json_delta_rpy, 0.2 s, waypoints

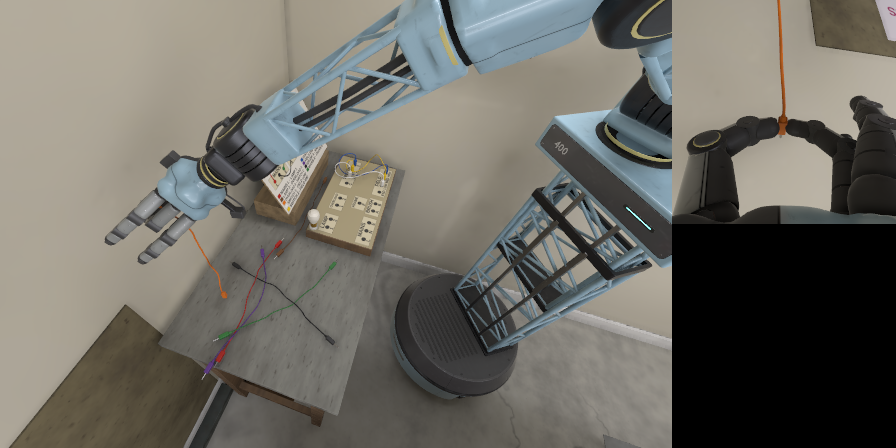R 1032 -129 1252, 73 -24 -65, 38 92 9, 7, tips 0 -18 158, 30 95 177, 0 12 161, -30 94 176. Base. Camera 820 333 1732, -20 -58 -79, -96 26 6

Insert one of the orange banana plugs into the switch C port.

{"arm": {"position": {"x": -30.7, "y": -4.4, "z": 0.6}, "rotation": {"roll": 6.3, "pitch": -0.4, "yaw": -6.0}, "grip": 0.00, "thumb": {"thumb_x": 0.0, "thumb_y": 4.7, "thumb_z": -2.3}, "index": {"index_x": 0.0, "index_y": -0.8, "index_z": -0.1}, "middle": {"middle_x": 0.0, "middle_y": -7.0, "middle_z": -3.4}, "ring": {"ring_x": 0.0, "ring_y": 0.0, "ring_z": 0.2}}}
